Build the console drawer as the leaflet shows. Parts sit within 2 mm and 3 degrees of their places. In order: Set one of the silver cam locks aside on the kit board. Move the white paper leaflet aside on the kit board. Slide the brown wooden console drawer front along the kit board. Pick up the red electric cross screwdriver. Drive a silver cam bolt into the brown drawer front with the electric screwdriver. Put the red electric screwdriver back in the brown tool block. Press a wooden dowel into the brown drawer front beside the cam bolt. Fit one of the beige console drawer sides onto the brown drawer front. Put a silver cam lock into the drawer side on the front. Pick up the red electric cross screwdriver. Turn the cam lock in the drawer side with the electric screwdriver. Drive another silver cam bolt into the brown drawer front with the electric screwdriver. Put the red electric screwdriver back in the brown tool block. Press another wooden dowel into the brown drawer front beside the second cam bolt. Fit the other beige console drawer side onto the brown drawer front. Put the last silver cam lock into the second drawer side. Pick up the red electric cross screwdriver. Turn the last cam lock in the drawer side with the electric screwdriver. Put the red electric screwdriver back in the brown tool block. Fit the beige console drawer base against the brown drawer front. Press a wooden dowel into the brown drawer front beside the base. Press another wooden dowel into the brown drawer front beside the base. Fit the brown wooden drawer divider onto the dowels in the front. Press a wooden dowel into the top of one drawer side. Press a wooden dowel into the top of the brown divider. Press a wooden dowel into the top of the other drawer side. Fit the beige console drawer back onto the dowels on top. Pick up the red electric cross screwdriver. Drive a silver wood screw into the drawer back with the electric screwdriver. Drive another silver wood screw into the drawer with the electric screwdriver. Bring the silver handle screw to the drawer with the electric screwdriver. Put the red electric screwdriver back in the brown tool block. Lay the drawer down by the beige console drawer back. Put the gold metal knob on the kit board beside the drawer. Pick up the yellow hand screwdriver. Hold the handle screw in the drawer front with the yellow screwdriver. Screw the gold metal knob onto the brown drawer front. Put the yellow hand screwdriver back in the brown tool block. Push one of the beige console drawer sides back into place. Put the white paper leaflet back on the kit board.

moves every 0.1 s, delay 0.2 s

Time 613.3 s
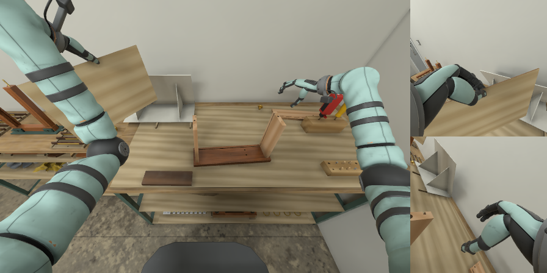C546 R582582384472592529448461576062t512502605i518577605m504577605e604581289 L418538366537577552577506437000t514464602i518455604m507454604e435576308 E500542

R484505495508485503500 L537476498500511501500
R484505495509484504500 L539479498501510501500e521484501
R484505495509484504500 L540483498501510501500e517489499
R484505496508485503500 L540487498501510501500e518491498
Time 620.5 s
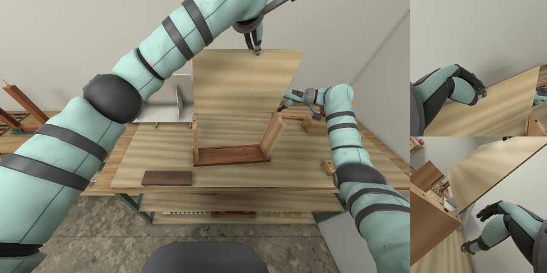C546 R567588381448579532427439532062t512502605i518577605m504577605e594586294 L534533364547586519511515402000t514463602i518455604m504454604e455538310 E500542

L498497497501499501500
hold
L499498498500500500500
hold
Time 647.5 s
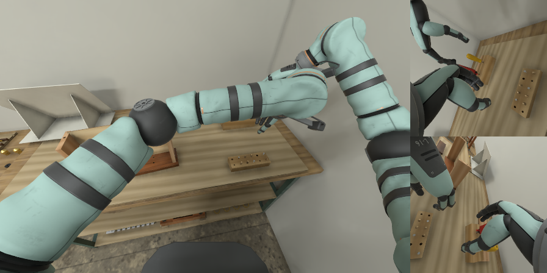C546 R556569364501600500409501542062t512502605i518576605m504577605e601562298 L543581339479598506475500403029t513481604i518440605m504440605e473548305 E500542

hold
hold
hold
L500513498500506500500t500496500i500504500m500504500
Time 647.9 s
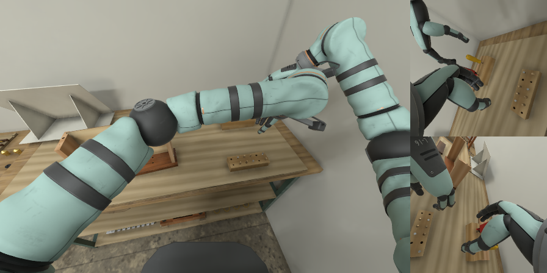C546 R556569364500600500409500542062t512502605i518576605m504577605e599562298 L543581339479598506475500403029t513481604i518440605m504440605e472548305 E500542

L500528498500512500500
L499538499500515500500t500496500i500504500m500504500
L498544500500517500500t500497500i500503500m500504500
L499546499500519500500m500501500
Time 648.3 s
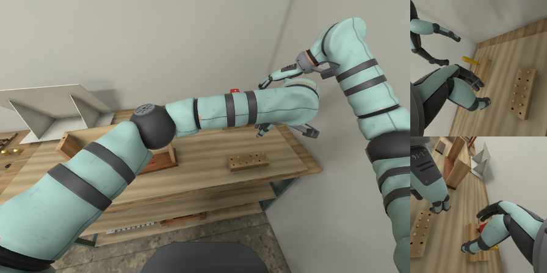C546 R556569364500600500409500542062t512502605i518576605m504577605e600562298 L543587339479598508466500406023t513479604i518443605m504443605e470553306 E500542

L499546498500519500500t501484495i500511497m500505498
L499545498500518499500t500499500i500501500m499500500
L499542498500515499500t501487496i500509497m500505499
L499534499500509500500t500506502i500495501m500499501
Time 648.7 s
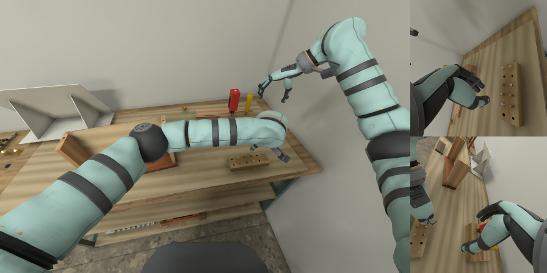C546 R556569364500600500409500542062t512502605i518576605m504577605e600562298 L544611339482597514439500421009t513470602i518450604m504447604e462570307 E500542

L499525499500504500500t501495499i500503499m500502500
L499513498t499508503i500494502m500498501
hold
L499498499
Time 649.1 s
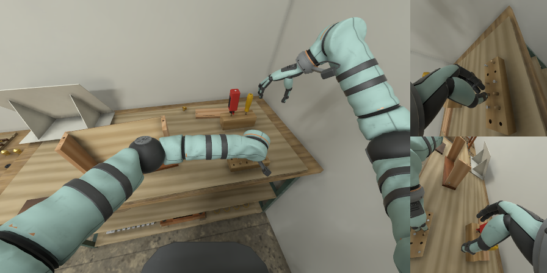C546 R556569364500600500409500542062t512502605i518576605m504577605e600562298 L544624339484597516430500429008t513469603i518450604m503448605e460575305 E500542

hold
L499499499t500501500
L500507499
L501515500
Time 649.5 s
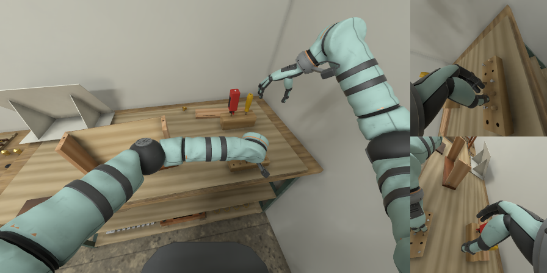C546 R556569364500600500409500542062t512502605i518576605m504577605e600562298 L544625339484597516430500429015t512475605i518447605m503447605e460576305 E500542

L500516499
L499513499e502504498
L499507499
hold
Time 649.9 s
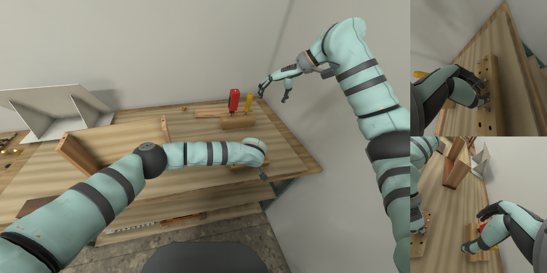C546 R556569364500600500409500542062t512502605i518576605m504577605e600562298 L544632339484597516430500429015t512475605i518446605m503447605e461579304 E500542

hold
hold
hold
hold
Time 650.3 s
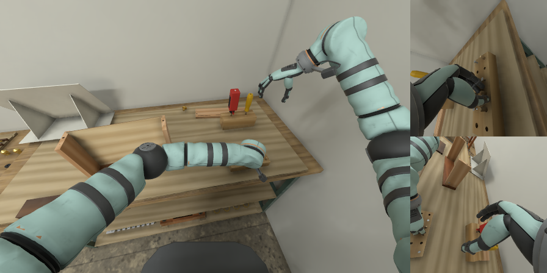C546 R556569363500600500409500542062t512502605i518576605m504577605e600562298 L544633339484597516430500429015t512475605i518446605m503447605e462579304 E500542

hold
L500499499
hold
L499498499
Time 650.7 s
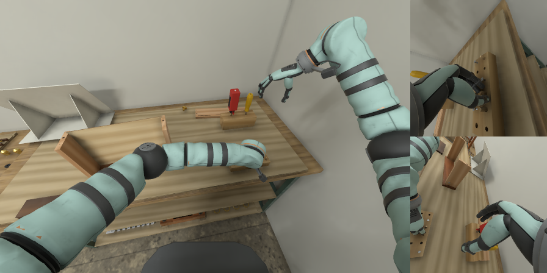C546 R556569364500600500409500542062t512502605i518576605m504577605e600562298 L544633339484597516430500429015t512475605i518447605m503447605e462579304 E500542

hold
Lt500497500i500502500m500503500
Lt500494500i500505500m500505500
Lm500505500
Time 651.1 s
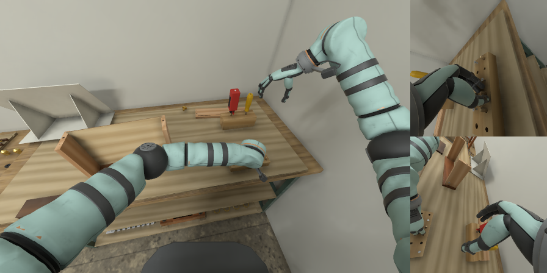C546 R556569364500600500409500542062t512502605i518576605m504577605e600562298 L544633339484597516430500429015t512474605i518447605m503447605e462579304 E500542

Lt500495500i500505500m500505500
Lt500495500i500505500m500505500
Lt500495500i500505500m500505500
L499499499t500500499i500506500m500501500
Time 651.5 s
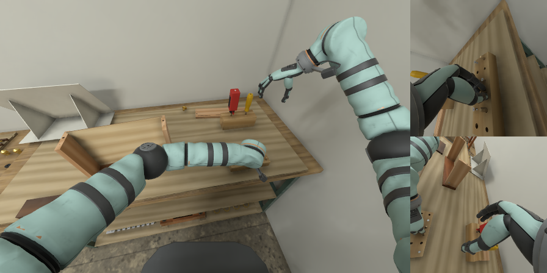C546 R556569363500600500409500542062t512502605i518576605m504577605e600562298 L544633339484597516430500429004t513469605i518452605m503453605e462579304 E500542

Lt500496498i500502499m500501499
Lt500494498i500502499m500502499
Li500501499m500503499
Lt501493499i500500499
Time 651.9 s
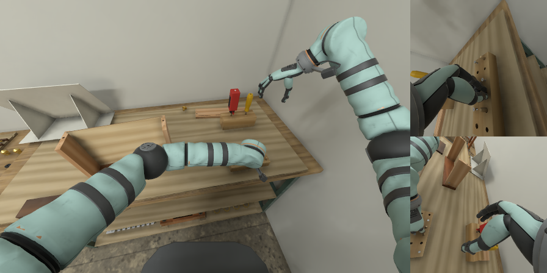C546 R556569364500600500409500542062t512502605i518576605m504577605e600562298 L544633340484597516430500429001t513468604i518456606m503454606e462579304 E500542

Lt501494499i500498500
Li500498499m501503498
L499497499
L499488500
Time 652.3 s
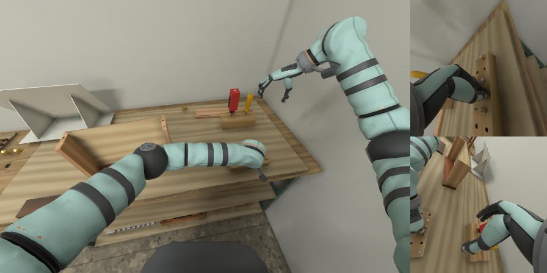C546 R556569364500600500409500542062t512502605i518576605m504577605e600562298 L544633339484597516430500429000t513467605i518458605m503454606e462579304 E500542

L498477499
L496469496500501500500
R497499498 L492465491
R488505497502502502500 L482469478500502500500t498496498i500502500m500503499
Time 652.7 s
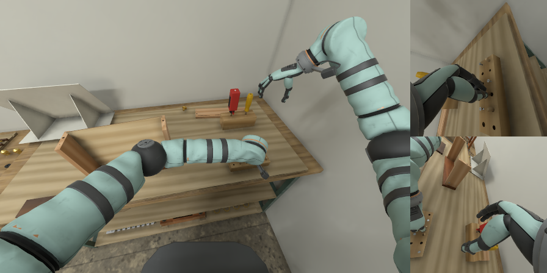C546 R556569363500600500409500542062t512502605i518576605m504577605e600562298 L544625339484597516430500429000t514466605i518455605m504454606e460575305 E500542

R477513496503504504500 L472477467500503499500e468494509
R468520494505505506500 L465482462500503499500
R461524494506505507500 L461485463500504500500
R459526494506506507500 L457488469500504500500
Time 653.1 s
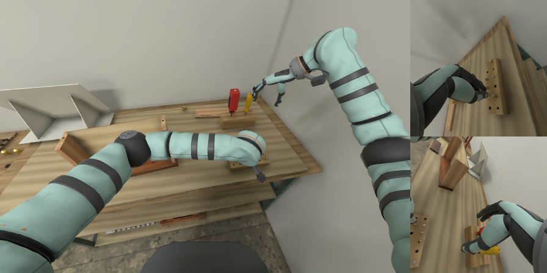C546 R550573363496600503411495545062t512502605i518576605m504577605e599566297 L535615329486598517427502431000t513466604i518455605m503453606e451573308 E500542

R458527494506506508500 L453490476500505500500
R458527493506506508500e481540492 L449492483499505500500
R458527493506506508500 L447495490499505500500
R458527493507506508500 L446497496500506500500
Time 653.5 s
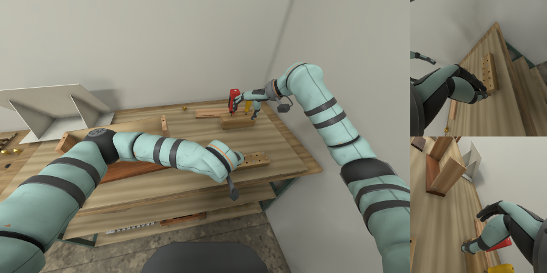C546 R532585361486598513417481552062t512502605i518576605m504577605e596581295 L517610317489598519423503437000t513466604i518456605m503453606e433572310 E500542

R458527494507507508500 L445498501500506500500
R458526494506507507500 L445500503500505500500
R458526493506506507500 L446500504500505499500
R459527493507506508500e465534480 L446500505500506499500
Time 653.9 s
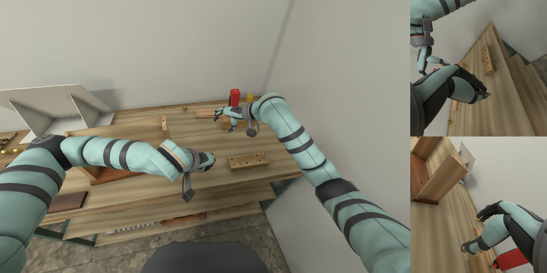C546 R511599359475594525427465558062t512502605i518576605m504577605e583602289 L491609317492598520417504444000t513466604i518456605m503453606e401570300 E500542

R460527494507507508500e462533477 L447501507500506500500
R459528494506507507500e464527477 L449503512500505500500
R460528494506507507500e473517483 L452505517500505500500
R463526494506506507500e483510489 L456508523500505499500m500504498
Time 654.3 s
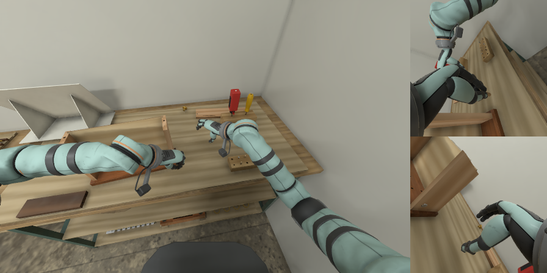C546 R495610357468588535436453561062t512502605i518576605m504577605e572612282 L470610320494598521413506451000t513466604i518456605m503453606e383565286 E500542

R467524495506505506500e486506493 L460511529500504499500
R475518496505504505500e488504496 L464513535501504500500
R483511497503503504500e491502497 L468515537501504500500
R492505498e495501499 L471515537501503500500
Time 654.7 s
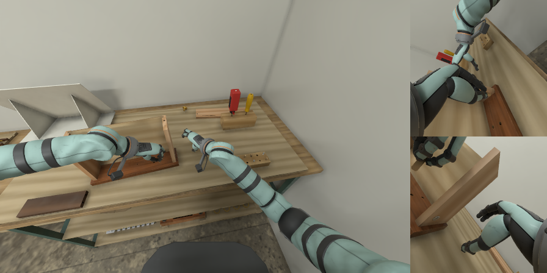C546 R479621356463581545447442561062t512502605i518576605m504577605e562618276 L451614332498598521410507457000t513466604i518456605m503454606e373558273 E500542

L475515535501503500500
R502499499 L484518523
L493518511501501501500
R502498499501500500500 L498511503
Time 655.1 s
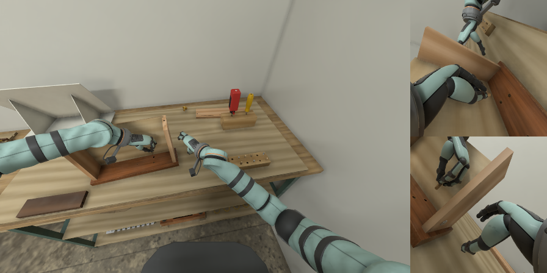C546 R475624355462580547449440561062t512502605i518576605m504577605e560619275 L439622347500598522408508461000t513466604i518456605m503454606e374560275 E500542

R501498499
hold
hold
hold
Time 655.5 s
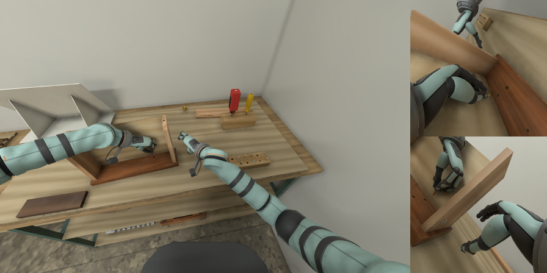C546 R475624355462579548449439561062t512502605i518576605m504577605e560619275 L437626349499597522408508462000t513466604i518456605m503454606e375564276 E500542

hold
R502499499 L502498499
R504499500 L503498499
L503498499
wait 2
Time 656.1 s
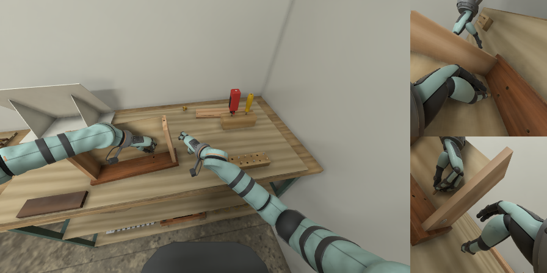C546 R476624355462579548449439561062t512502605i518576605m504577605e561619275 L438626349499597522408508462000t513466604i518456605m503454606e375564276 E500542

R501498499 L501504498
L500509496
L500509496
L500508497
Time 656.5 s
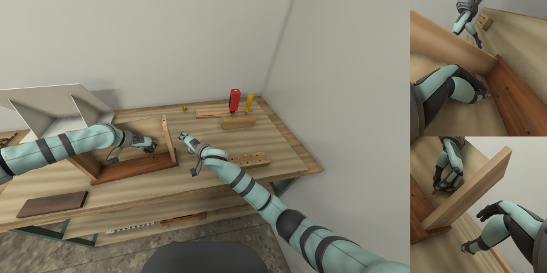C546 R476624355462579548449439561062t512502605i518576605m504577605e561619275 L438627349499597522408508462000t513466604i518456605m503454606e375565276 E500542

L500506498
L501504498
L501502499
L501500499
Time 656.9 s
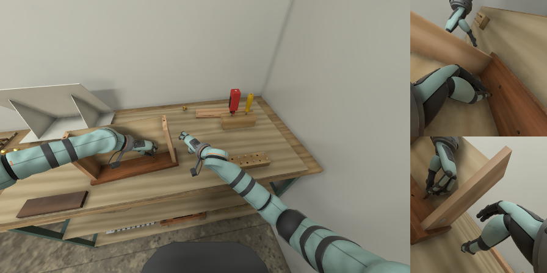C546 R476624355462579548449439561062t512502605i518576605m504577605e561619275 L438632348499597522408508462000t513466604i518456605m503454606e376567276 E500542

L501500499
L501500499
L501500499
L501501498
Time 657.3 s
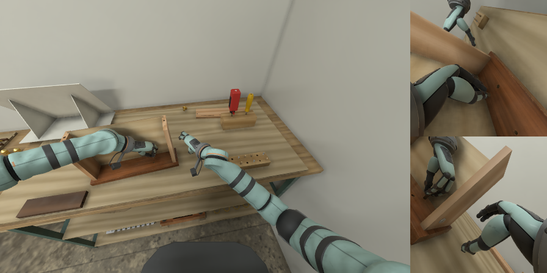C546 R476624355462579548449439561062t512502605i518576605m504577605e561619275 L438633348499597522408508462000t513466604i518456605m503454606e376568276 E500542

hold
hold
L501498499
hold
hold
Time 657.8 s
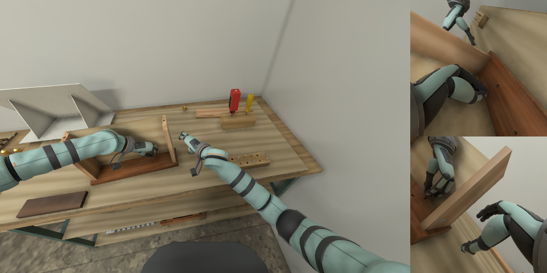C546 R476624355462579548449439561062t512502605i518576605m504577605e561619275 L438633349499597522408508462000t512466604i518456605m503453606e376568276 E500542

hold
Lt500497499
Lt500499500m500502500
Lt500501500i500499500m500499500
Lt500501500
Lt500502500i500498500m500498500
Lt500503500i500497500m500498500
Lt500505500i500494500m500496499
Lt500507500i500491500m501493499
Lm501495499
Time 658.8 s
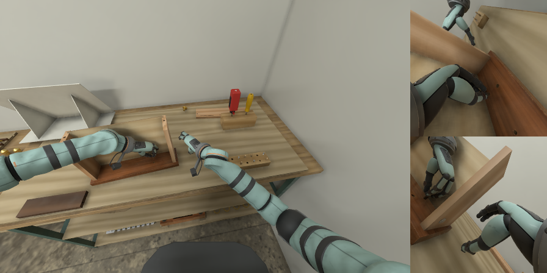C546 R476624355462579548449439561062t512502605i518576605m504577605e561619275 L438633349499597522408508462005t513469604i518453605m503450606e376568276 E500542

Lt500504500m501498500
hold
hold
L501492498
L503486499
